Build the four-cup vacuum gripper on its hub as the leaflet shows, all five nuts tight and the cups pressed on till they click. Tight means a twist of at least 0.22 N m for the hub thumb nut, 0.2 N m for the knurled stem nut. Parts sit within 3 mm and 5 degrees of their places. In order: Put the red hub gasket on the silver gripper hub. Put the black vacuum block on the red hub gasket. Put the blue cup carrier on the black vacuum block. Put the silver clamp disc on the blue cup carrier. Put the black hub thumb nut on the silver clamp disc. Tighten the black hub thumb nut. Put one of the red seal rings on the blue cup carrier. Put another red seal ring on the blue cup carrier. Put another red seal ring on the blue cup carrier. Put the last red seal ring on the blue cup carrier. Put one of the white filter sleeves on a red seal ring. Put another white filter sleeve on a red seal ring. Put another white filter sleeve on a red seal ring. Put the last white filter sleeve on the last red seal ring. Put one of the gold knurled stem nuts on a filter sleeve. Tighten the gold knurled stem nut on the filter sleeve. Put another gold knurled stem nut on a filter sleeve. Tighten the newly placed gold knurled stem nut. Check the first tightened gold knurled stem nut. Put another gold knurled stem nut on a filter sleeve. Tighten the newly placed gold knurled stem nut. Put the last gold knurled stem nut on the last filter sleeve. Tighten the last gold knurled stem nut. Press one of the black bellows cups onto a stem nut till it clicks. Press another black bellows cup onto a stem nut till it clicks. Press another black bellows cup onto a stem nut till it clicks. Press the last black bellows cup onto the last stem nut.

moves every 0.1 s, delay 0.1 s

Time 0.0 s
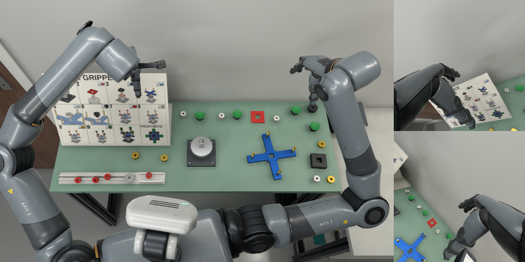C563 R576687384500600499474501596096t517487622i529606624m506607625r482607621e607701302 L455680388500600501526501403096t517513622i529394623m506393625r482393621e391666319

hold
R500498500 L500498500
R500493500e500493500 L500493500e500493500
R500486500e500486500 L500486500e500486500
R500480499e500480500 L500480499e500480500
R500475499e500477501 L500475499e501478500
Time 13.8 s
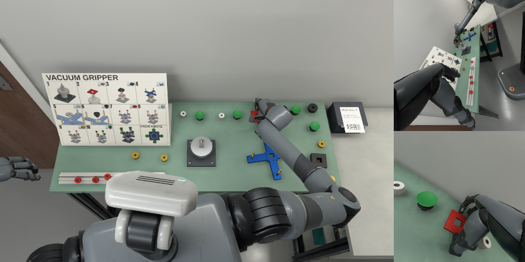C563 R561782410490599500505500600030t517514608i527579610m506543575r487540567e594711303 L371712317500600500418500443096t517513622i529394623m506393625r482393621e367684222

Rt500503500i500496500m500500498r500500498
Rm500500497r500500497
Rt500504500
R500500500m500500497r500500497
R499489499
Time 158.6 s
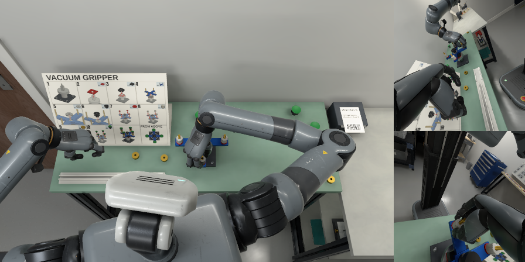C563 R503748350514599497437506423024t516526623i525567625m506566624r487542557e589690335 L414729348500600500406500465013t517474608i526433609m506456575r487459566e356687260

Rr500499505
Rr500499505
Rr500499505
hold
hold
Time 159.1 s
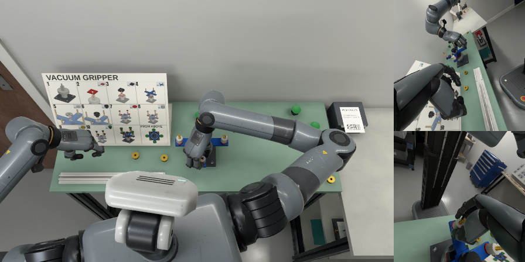C563 R504748350514599497437506423026t517525623i525568624m506568624r487540566e589690335 L414729348500600500406500465013t517474608i526433609m506456575r487459566e356687260

R500488499e501492502
R500475500t500497500i500503500m500504500e503485503
R500468501t500494500i501506500m500506500
R502468502
R512473511500501500500
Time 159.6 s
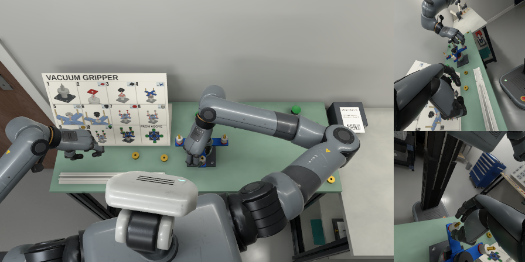C563 R504738351514599497437506423034t517522623i526572624m506572624r487540566e590683336 L414729348500600500406500465013t517474608i526433609m506456575r487459566e356687260

R526481519500502501500
R544490519499503501500
R560497515500503501500
R567502509500504501500
R568506504500505502500
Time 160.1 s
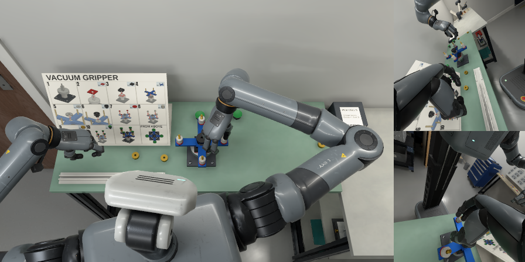C563 R525731359511599497433505426038t517519623i526574624m506574624r487540566e600665323 L414729348500600500406500465013t517474608i526433609m506456575r487459566e356687260

R566509501501505502500
R566511500501505501500
R566512499501505501500
R566514497501506502500
R566517495501506502500
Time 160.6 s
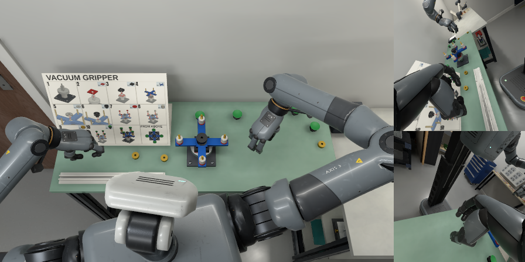C563 R561737360507600497425503434038t517519623i526574624m506574624r487540566e596638312 L413729348500600500406500465013t517474608i526433609m506456575r487459566e356687260

R566518493501506502500
R565520490501505501500
R564522489501505501500
R561525487501505501500
R559527485501505501500
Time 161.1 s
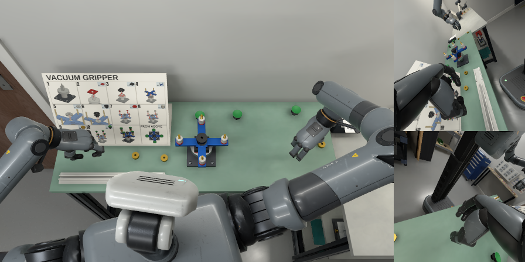C563 R596748356502600499418501443038t517519623i526574624m506574624r487540566e598642312 L414729348500600500406500465013t517474608i526433609m506456575r487459566e356687260

R555531481501504501500
R549534478501504501500
R534533477
R519529479500502500500
R507523488
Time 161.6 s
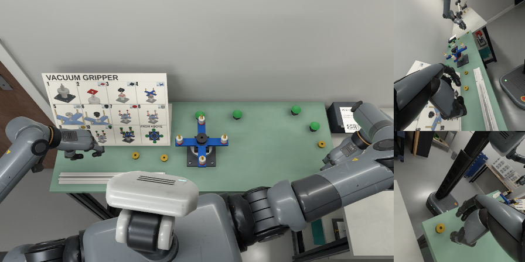C563 R621764345499600500414499449038t517519623i526574624m506574624r487540566e603657312 L414729348500600500406500465013t517474608i526433609m506456575r487459566e356687260

R501517496
R499510500
hold
hold
hold
